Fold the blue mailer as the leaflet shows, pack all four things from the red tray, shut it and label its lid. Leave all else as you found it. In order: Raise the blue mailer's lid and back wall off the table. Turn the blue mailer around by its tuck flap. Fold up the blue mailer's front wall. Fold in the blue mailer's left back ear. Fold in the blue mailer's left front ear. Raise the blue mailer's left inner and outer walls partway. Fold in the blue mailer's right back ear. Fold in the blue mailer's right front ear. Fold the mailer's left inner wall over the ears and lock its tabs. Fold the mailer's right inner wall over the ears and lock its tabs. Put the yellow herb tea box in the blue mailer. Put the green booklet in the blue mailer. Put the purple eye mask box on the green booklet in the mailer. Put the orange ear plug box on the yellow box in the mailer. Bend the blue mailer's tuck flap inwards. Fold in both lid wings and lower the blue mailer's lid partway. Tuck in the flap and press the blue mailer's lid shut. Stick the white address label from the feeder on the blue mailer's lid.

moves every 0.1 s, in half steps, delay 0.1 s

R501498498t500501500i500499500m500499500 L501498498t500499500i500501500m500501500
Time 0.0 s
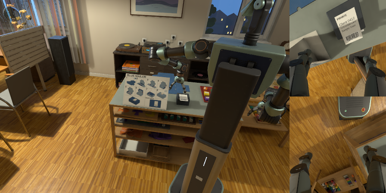C533 R739713514500600500417500556126t500425646i512574647m488574647e695656448 L582695581500600500583500444126t500575645i512426647m488426647e523600542

R485512489499512508500t500509500i500491500m500491500 L509494499500492500500t500491500i500509500m500509500
R462530475501530523500t500512500i500488500m500488500 L522490503498480499500t500488500i500512500m500512500
R449540464498542531500t500511500i500489500m500489500 L534486505496474499500t500489500i500511500m500511500
R448540460496546532500t500508499i500490499m500490499 L542486507496472499500t500492500i500511500m500511500
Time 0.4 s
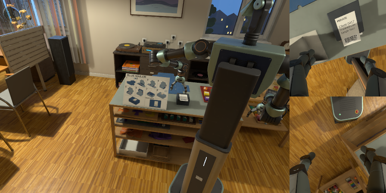C533 R734718511489599500426492567112t500435646i512564647m488564647e696657446 L585694582501600499588499452112t500565646i512436647m488436647e523605540

R448534460493546534500t500507500i500489500m500489500 L547484511497472497500t500493500i500511500m500511500
R450528461491546533500t500506500i500489500m500489500 L552484515496472494500t500494500i500511500m500511500
R449522462489544534500t500506500i500488500m500488500 L556484516496472494500t500494500i500511500m500511500
R454518462487544534500t500507500i500489500m500489500 L561484518494472494500t500494500i500511500m500511500
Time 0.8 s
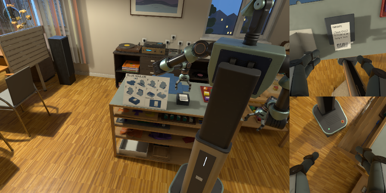C533 R722725503466594502457483589091t500443646i512551647m488551647e697657438 L595691585504600495596495472091t500557646i512448647m488448647e532623536

R455514462484544530500t500508500i500489500m500489500 L565480519494472492500t500493500i500511500m500511500
R457510463482542530500t500508500i500488500m500488500 L571478521494474492500t500492500i500511500m500511500
R460506462481542532500t500508500i500488500m500488500 L572476524492476491500t500491500i500512500m500512500
R464502463479542531500t500509500i500488500m500488500 L574476524493478489500t500491500i500512500m500512500
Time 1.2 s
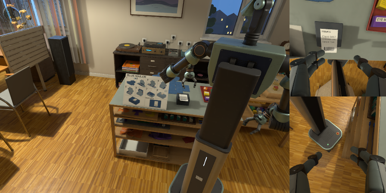C533 R712727496446584505491489599069t500452646i512538647m488538647e699656431 L610687589511599492599488492070t500549646i512461647m488461647e547637536

R466500464477540532500t500509500i500488500m500488500 L575474522493478489500t500491500i500512500m500512500
R467496466475540532500t500510500i500488500m500488500 L575472522492480491500t500491500i500513500m500513500
R473492468476540530500t500512500i500488500m500488500 L573472522492484491500t500489500i500506500m500506500
R474490469474538529500t500512500i500494500m500494500 L573472522492484491500t500488500i500506500m500506500
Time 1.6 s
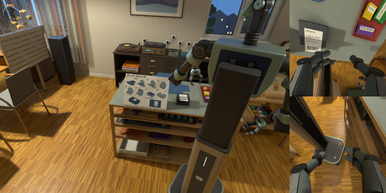C533 R704727489430571510523508597044t500463646i512524647m488524647e700655425 L627682595520597488598481508046t500538646i512475647m488475647e565645541

R476490469473538531500t500513500i500495500m500495500 L571470521492484491500t500487500i500504500m500504500
R478488470471538532500t500512500 L574468520493486489500t500494499i500502499m500502499
R485484470471536532500t500508498i500492498m500492498 L572466519492488491500t500491497i500509498m500509498
R486482472471534532500t500504500i500499500m500499500 L572466519492488491500t500495500i500501500m500501500
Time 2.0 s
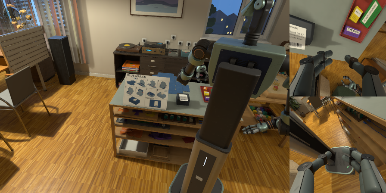C533 R699724482419555519545539580021t500479646i512517647m488517647e703653417 L645675600529594484594475521027t500525645i512480646m488480646e586646547

R488482473469534532500t500502500i500501500m500501500 L572464517492488491500t500492498i500505499m500505499
R492482474469532532500 L571464515494488494500t500486496i500509497m500509497
R495480475469532532500 L571462515494490494500t500500501i500498501m500498501
R497478476468532534500 L571462515494490492500t500504502i500495501m500495501
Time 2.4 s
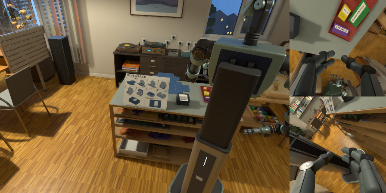C533 R697720477414542528550564558020t500480646i512517647m488517647e704651412 L659668604535592482591472530010t500514643i512487645m488487645e597643551

R502478475468532534500 L569462514494490492500
R504478476467530536500 L572460513494490494500
R509478478470528534500 L570460510493492496500
R511476478470528534500 L568460510495492496500
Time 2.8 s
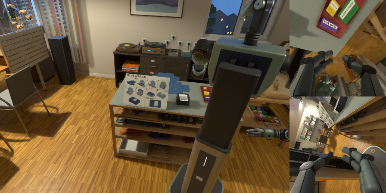C533 R698715473412528540540587529020t500480646i512518647m488518647e706649407 L675660607540589480587469538023t500521645i512480646m488480646e610637555

R515476480469528536500 L568458510496492494500
R517476480469528538500 L569456508496492494500
R519476479469528538500 L570456506497492497500
R524476478469526536500 L568458503497492497500
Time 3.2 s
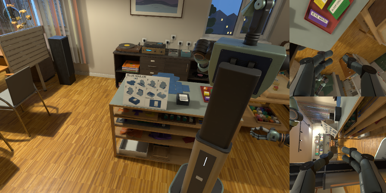C533 R702710469416515553518598500020t500481646i512518647m488518647e707646402 L691651609544587479584468544023t500521645i512480646m488480646e622628559

R526476477469526538500 L550468502497494497500
R530478478470526541500 L519484500
R532478479472526541500
R534476480474524540500
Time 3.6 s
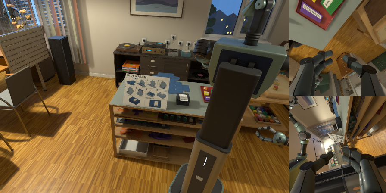C533 R709705465425505566486596476020t500481646i512518647m488518647e709642397 L700646610546586478582468547023t500521645i512480646m488480646e629621561

R537476476473526544500
R542476476473526544500
R547478473475524544500
R549476472477524545500
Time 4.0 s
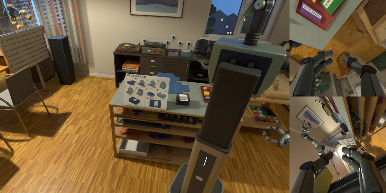C533 R720699459440497580448577463020t500481646i512518647m488518647e712637391 L699646610546586478582468547023t500521645i512480646m488480646e629621561

R552476471479526546500
R554478471481524544500
R539482477487518534500
R516490490494508517500
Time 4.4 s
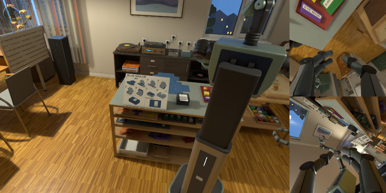C533 R731695454455493589423553465020t500481646i512518647m488518647e714634388 L700646610546586478582468547023t500521645i512480646m488480646e629621561

R501496498499502504500
hold
hold
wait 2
R494498498 L494496498
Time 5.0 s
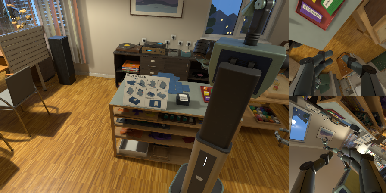C533 R732695454457493590420550465020t500481646i512518647m488518647e714633388 L699646610546586478582468547023t500521645i512480646m488480646e629621561

R494496500
hold
hold
hold
B499501500
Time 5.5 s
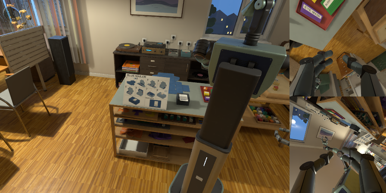C533 R731694454457493590420550465020t500481646i512518647m488518647e714633387 L699646610546586478582468547023t500521645i512480646m488480646e629621561

B497504499
B495507498
B492511497
B489515497
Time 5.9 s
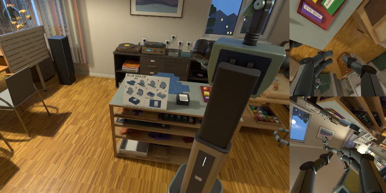C533 R729695453457493590420550466020t500481646i512518647m488518647e712633387 L698646610546586478582468547023t500521645i512480646m488480646e628621560

B485519496
B483522495
B481525494
B479528493
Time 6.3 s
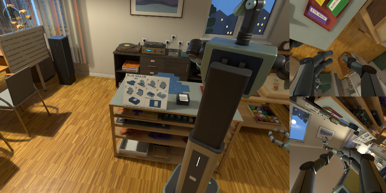C533 R718694451458493591420550467020t500481646i512518647m488518647e701633385 L689646608546586478583468546023t500521645i512480646m488480646e619621560

B476531493
R496498499 B474534492
B472537491
B469541490
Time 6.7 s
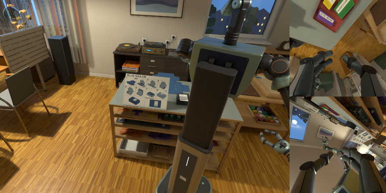C533 R701695448460493592419550469020t500481646i512518647m488518647e683633383 L675646606545586477584468544023t500521645i512480646m488480646e605621559

B467544490
B466546490
B465547489
B463550489
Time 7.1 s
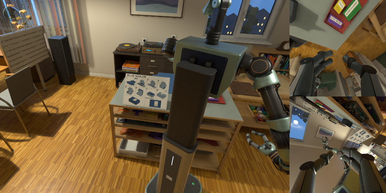C533 R673694445464493593418550472020t500481646i512518647m488518647e651633380 L652646603544586475585468541023t500521645i512480646m488480646e579621559

B460553488
B459554487
B458556487
B457558487
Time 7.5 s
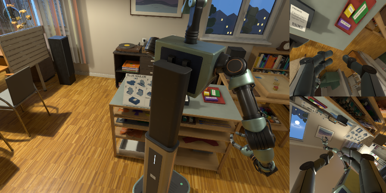C533 R643695442467493594417550475020t500481646i512518647m488518647e618633378 L629646601543586473587468538023t500521645i512480646m488480646e553621560

B457558486
B455559486
B455560486
B455560486
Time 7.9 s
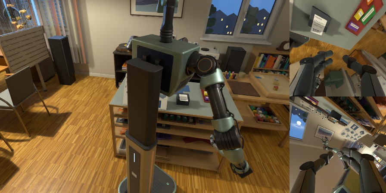C533 R611695440471493595416550478020t500481646i512518647m488518647e583633377 L603646599542586472588468534023t500521645i512480646m488480646e526621561

B455561486
B455561486
R497498501 B454561486
B455559486
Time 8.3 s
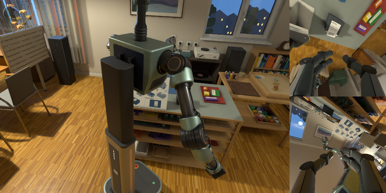C533 R581695439475493596415550481020t500481646i512518647m488518647e556633378 L579646599541586470590468531023t500521645i512480646m488480646e504621564

B456559486
B457558487
B457558487
B459555487
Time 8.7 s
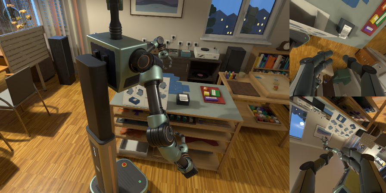C533 R544695441479493598415550485020t500481646i512518647m488518647e512633380 L550646600540586468591468526023t500521645i512480646m488480646e470621569

B460554487
B460553488
B462551488
B463549488
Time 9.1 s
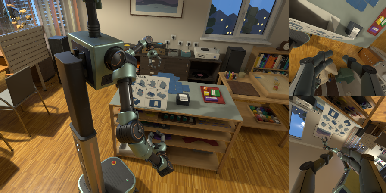C533 R518694442482493598414550488020t500481646i512518647m488518647e488633383 L529646602539586467592468523023t500521645i512480646m488480646e452621572

B465547489
B467544490
B469542490
B471538491
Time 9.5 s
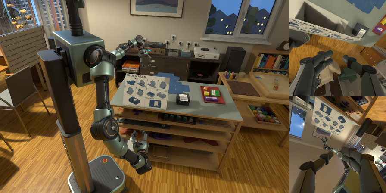C533 R493694445486493599414550491020t500481646i512518647m488518647e460633386 L509646604538586466592468520023t500521645i512480646m488480646e430621577

B472536492
B475532493
B478529493
B481526494
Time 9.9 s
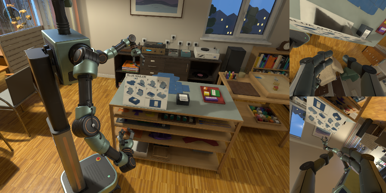C533 R474694447488493599414550493020t500481646i512518647m488518647e438633390 L493646606537586465593468518023t500521645i512480646m488480646e413621581

B483523495
B485519495
B488515496
B491512497
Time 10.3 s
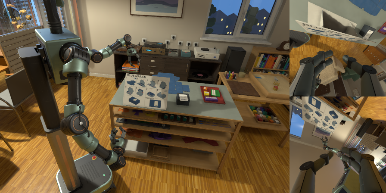C533 R461694449490493599413550494020t500481646i512518647m488518647e422633392 L483646607536586464593468517023t500521645i512480646m488480646e401621584

B494509498
B496505499
hold
B500502499
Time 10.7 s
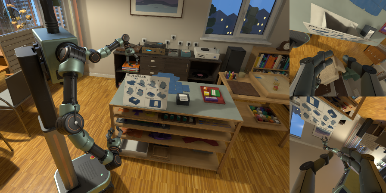C533 R458694450490493599413550495020t500481646i512518647m488518647e419633393 L481646608536586464593468516023t500521645i512480646m488480646e398621585

B501506497
B500510495
B500513494
B500517492
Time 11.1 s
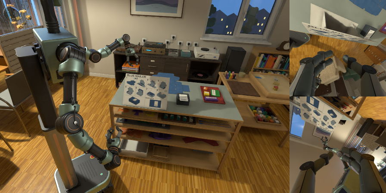C533 R456695451491493599413550496020t500481646i512518647m488518647e415633395 L481646609535586464594468515023t500521645i512480646m488480646e398621588

B501521490
B500524489
B500527487
B501529485
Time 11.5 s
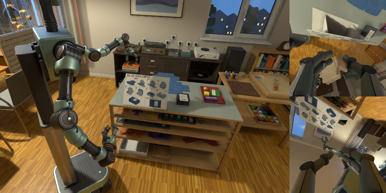C533 R449695456494493600413550498020t500481646i512518647m488518647e409633400 L479646613534586463594468512023t500521645i512480646m488480646e396621593

B501532484
B501537483
B501540481
B502543479
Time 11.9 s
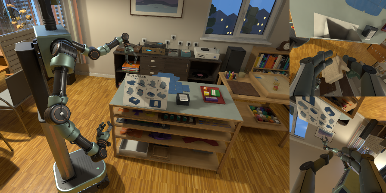C533 R439695464499493600413550503020t500481646i512518647m488518647e397633410 L477646619532586461594468508023t500521645i512480646m488480646e393621603

B502545478
B501548477
B501551475
B502553474
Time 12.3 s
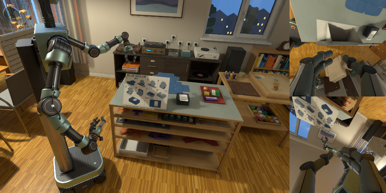C533 R425695477507493600414550510020t500481646i512518647m488518647e376633428 L474646629529586459595468500023t500521645i512480646m488480646e389621621

B503556472
B502560471
B502562470
B502563470
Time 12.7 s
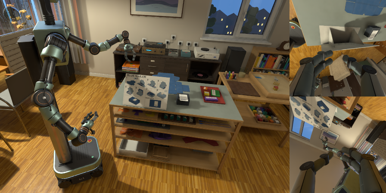C533 R412695491514493599415550516020t500481646i512518647m488518647e362633443 L473646638526586457595468493023t500521645i512480646m488480646e387621635

B503565468
B503566468
B503567467
B503569467
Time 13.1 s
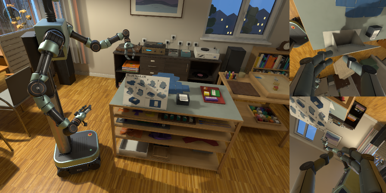C533 R396694511524493597417550524020t500481646i512518647m488518647e343633467 L471646652522586454593468484023t500521645i512480646m488480646e386621656

B503573465
B503573464
B503574464
B503576464
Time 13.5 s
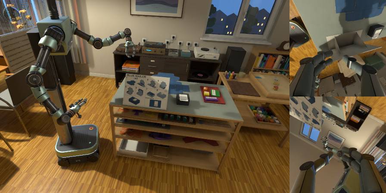C533 R382695533534493594420550533020t500481646i512518647m488518647e324633495 L471646666517586452591468474023t500521645i512480646m488480646e387621678

B503576463
B504575463
B504577462
B504576463
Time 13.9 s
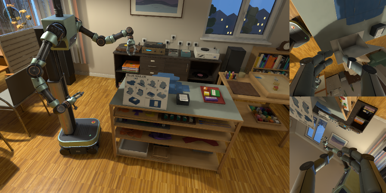C533 R368695562545493589424550543020t500481646i512518647m488518647e304633536 L473646683511586450587468463023t500521645i512480646m488480646e391621709

B503576463
B503577463
B503577463
B504575463
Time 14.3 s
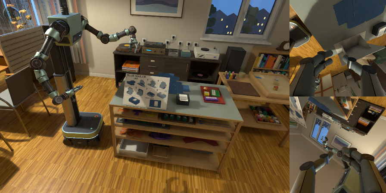C533 R359695586554493584429550550020t500481646i512518647m488518647e295633562 L476646695506586450583468455023t500521645i512480646m488480646e396621727

B503574464
B503574464
B503574464
B504574464
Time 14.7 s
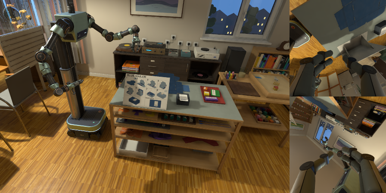C533 R352695617564493576436550558020t500481646i512518647m488518647e285633606 L481646711499586449577468444023t500521645i512480646m488480646e408621755

B503571466
B503570466
B503569466
B503568467
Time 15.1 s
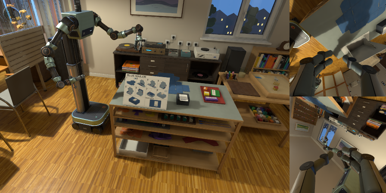C533 R350694641571493570441550564020t500481646i512518647m488518647e281633631 L487646723495586449571468438023t500521645i512480646m488480646e416621770

B503566468
B502563469
B502561470
B502559472
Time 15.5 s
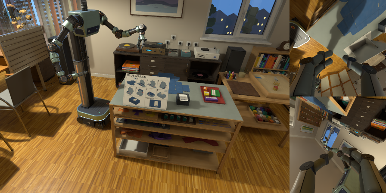C533 R349694666577493563448550569020t500481646i512518647m488518647e280633663 L494646734490586450565468431023t500521645i512480646m488480646e428621788

B502559472
B502554473
B502553474
B502550476
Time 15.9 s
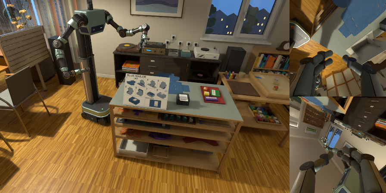C533 R350694687582493556454550573020t500481646i512518647m488518647e282633691 L500646743486586451559468426023t500521645i512480646m488480646e439621802

B501546478
B501544478
B501541480
B501538481
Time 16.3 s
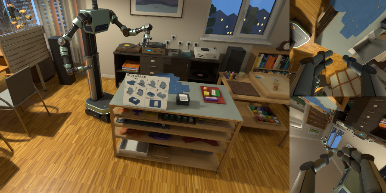C533 R353694706586493550459550577020t500481646i512518647m488518647e286633718 L507646750482586452553468422023t500521645i512480646m488480646e452621816

B501535483
B501532485
B501529487
B501525488
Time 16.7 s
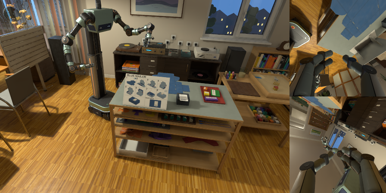C533 R356694717588493547463550578020t500481646i512518647m488518647e288633730 L511646755480586453550468420023t500521645i512480646m488480646e458621822

B501522489
B500518490
B500515492
B500512494
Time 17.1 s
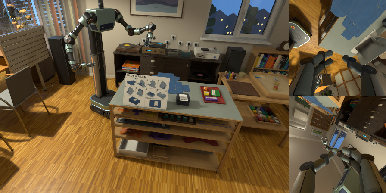C533 R357694724590493544465550579020t500481646i512518647m488518647e291633740 L514646757479586454548468418023t500521645i512480646m488480646e463621826

B500508497
B500504498
hold
hold
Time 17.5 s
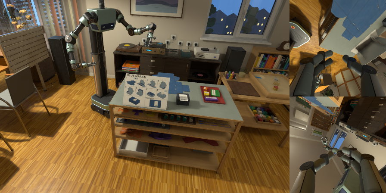C533 R358694727590493543466550580020t500481646i512518647m488518647e292633744 L515646758478586454547468418023t500521645i512480646m488480646e465621828

hold
hold
hold
hold
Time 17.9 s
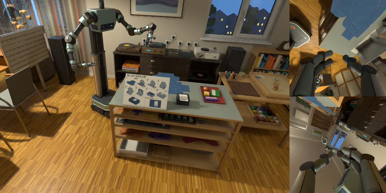C533 R358695726590493543466550580020t500481646i512518647m488518647e292633744 L514646758478586454547468418023t500521645i512480646m488480646e465621828

B501502499
B503505496
B505509493
B507513491
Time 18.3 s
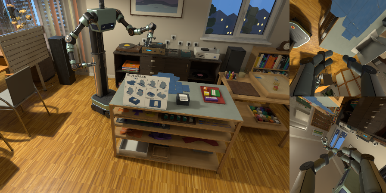C533 R358695727590493542467550580020t500481646i512518647m488518647e292633745 L515646757478586454546468417023t500521645i512480646m488480646e466621828

B510518488
B512522485
B514525482
B516528480
